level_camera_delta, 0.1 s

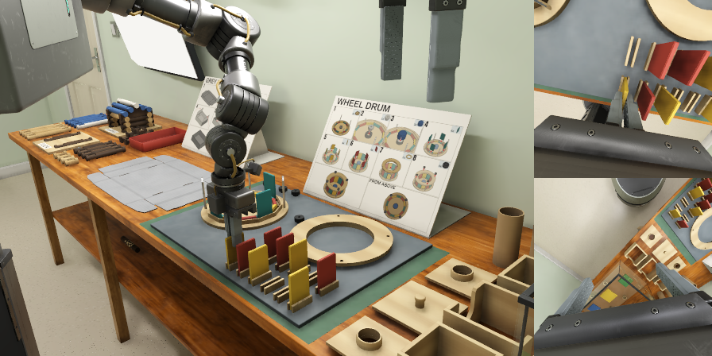R 135 81 464, 0 100 0, -10 0 99, 110. L -99 478 910, 0 100 0, 63 0 -77, 5. Base. Camera 552, -2 35 94, 100 6 0

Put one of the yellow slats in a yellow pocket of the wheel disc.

L500495500500500500495
